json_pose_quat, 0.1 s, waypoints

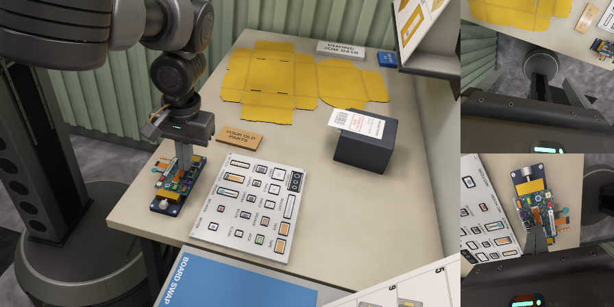R 452 -205 45, 0 0 -100, -100 8 0, 0. L 362 137 308, 0 0 -100, 0 -100 0, 110. Base. Camera 637 -710 530, -14 75 -65, 98 21 4
{"right": {"position": [0.452, -0.205, 0.045], "rotation": [0.001, -0.677, 0.736, 0.001], "gripper": 0.000}, "left": {"position": [0.362, 0.137, 0.308], "rotation": [0.000, -1.000, -0.001, 0.000], "gripper": 0.110}, "base": [0.000, 0.000, 0.000]}

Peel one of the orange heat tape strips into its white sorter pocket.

{"right": {"position": [0.452, -0.205, 0.044], "rotation": [0.000, -0.676, 0.737, 0.000]}, "left": {"position": [0.362, 0.136, 0.308]}, "base": [0.000, 0.000, 0.001]}
